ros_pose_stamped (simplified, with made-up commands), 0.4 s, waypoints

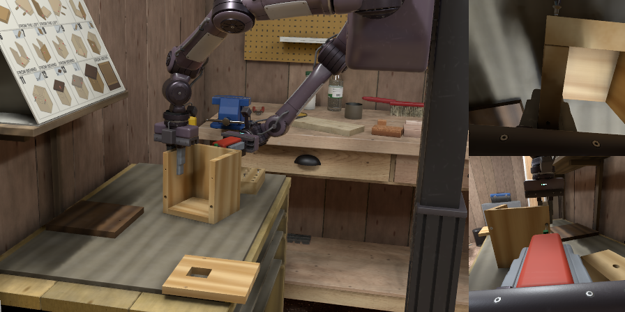R 498 -197 131, 27 96 1, 96 -27 2, 42. L 562 42 123, 0 2 -100, -97 25 0, 16. Base. Camera 18 1569 595, 24 -94 -26, -97 -25 2
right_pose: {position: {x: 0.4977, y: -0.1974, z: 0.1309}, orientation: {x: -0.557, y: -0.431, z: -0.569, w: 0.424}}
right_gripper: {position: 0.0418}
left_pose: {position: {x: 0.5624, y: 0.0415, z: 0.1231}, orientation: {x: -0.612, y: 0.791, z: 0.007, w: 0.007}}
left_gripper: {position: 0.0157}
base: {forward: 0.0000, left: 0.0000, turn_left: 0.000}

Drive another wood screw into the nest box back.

right_pose: {position: {x: 0.5007, y: -0.1795, z: 0.1317}, orientation: {x: -0.560, y: -0.429, z: -0.564, w: 0.429}}
right_gripper: {position: 0.0318}
left_pose: {position: {x: 0.5570, y: 0.0264, z: 0.1241}, orientation: {x: -0.607, y: 0.795, z: 0.001, w: -0.003}}
left_gripper: {position: 0.0000}
base: {forward: 0.0001, left: 0.0000, turn_left: 0.000}
